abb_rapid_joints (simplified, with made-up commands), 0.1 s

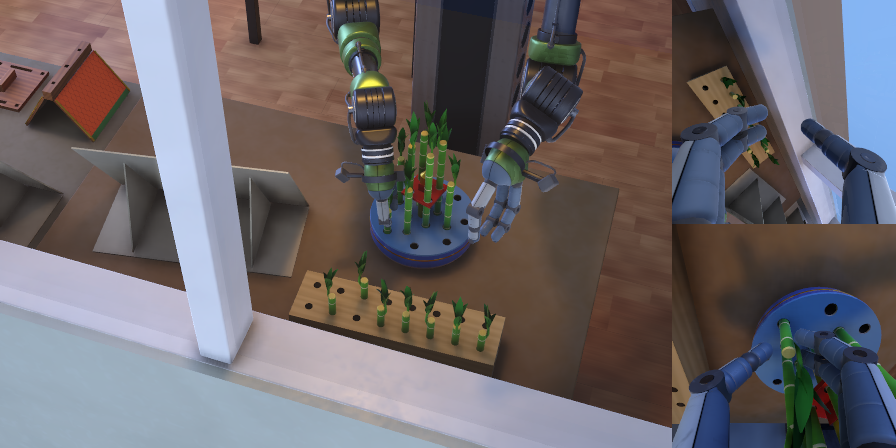R joints -28 5 101 1 -68 -168, 485 22 121, -10 11 -99, -94 -33 6, 22, tips 0 -20 146, 12 19 147, -12 19 147. L joints 10 20 115 27 -67 153, 683 257 388, 54 -7 -84, 78 -33 53, 34, tips 0 26 145, 12 -24 146, -12 -25 147. Torso joints 682. Base. Camera 1700 464 1602, -59 -27 -76, -39 92 -2
T_ROB_R: MoveAbsJ [-28.5,4.6,100.7,0.7,-67.9,-168.0], v10, fine, tool0;
T_ROB_R: g_MoveTo 22.2;
T_ROB_R: Set_thumb [0.0,-20.1,145.7];
T_ROB_R: Set_index [11.5,19.2,147.0];
T_ROB_R: Set_middle [-11.5,19.3,146.8];
T_ROB_L: MoveAbsJ [9.9,19.9,115.2,27.2,-67.0,152.8], v10, fine, tool0;
T_ROB_L: g_MoveTo 33.7;
T_ROB_L: Set_thumb [0.0,26.0,145.5];
T_ROB_L: Set_index [11.5,-24.5,146.2];
T_ROB_L: Set_middle [-11.5,-25.1,146.5];
Set_torso [681.7];
Set_base [0.0,0.0,0.0];

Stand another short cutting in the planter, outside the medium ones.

T_ROB_R: MoveAbsJ [-27.4,5.1,103.9,1.3,-71.6,-169.0], v150, fine, tool0;
T_ROB_R: g_MoveTo 40.9;
T_ROB_R: Set_thumb [0.0,-29.9,145.7];
T_ROB_R: Set_index [11.5,28.4,146.9];
T_ROB_R: Set_middle [-11.5,28.2,146.8];
T_ROB_L: g_MoveTo 33.5;
T_ROB_L: Set_thumb [0.0,26.1,145.4];
T_ROB_L: Set_index [11.5,-24.6,146.1];
T_ROB_L: Set_middle [-11.5,-25.2,146.5];
Set_base [0.1,0.0,0.0];
